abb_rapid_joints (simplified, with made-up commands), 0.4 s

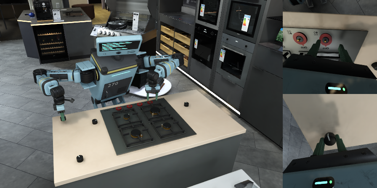R joints 113 121 -83 133 -87 89 -64, 232 -517 913, -1 0 -100, 97 -22 -1, 36. L joints 134 43 -103 130 -84 80 61, 380 156 913, 0 -1 -100, 41 91 -1, 59. Torso joints 376. Base. Camera 1586 -764 1812, -72 49 -49, 56 83 0
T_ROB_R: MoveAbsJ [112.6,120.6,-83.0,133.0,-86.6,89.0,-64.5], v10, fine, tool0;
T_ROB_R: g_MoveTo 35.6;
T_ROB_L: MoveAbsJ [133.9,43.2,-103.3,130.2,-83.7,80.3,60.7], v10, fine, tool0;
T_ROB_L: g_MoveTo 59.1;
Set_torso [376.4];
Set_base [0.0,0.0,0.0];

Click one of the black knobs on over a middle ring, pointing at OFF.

T_ROB_R: MoveAbsJ [112.4,104.7,-77.7,136.6,-84.4,93.0,-29.1], v300, fine, tool0;
T_ROB_R: g_MoveTo 22.4;
T_ROB_L: MoveAbsJ [134.4,52.2,-103.6,119.9,-82.9,83.9,41.6], v300, fine, tool0;
T_ROB_L: g_MoveTo 53.1;
Set_torso [377.9];
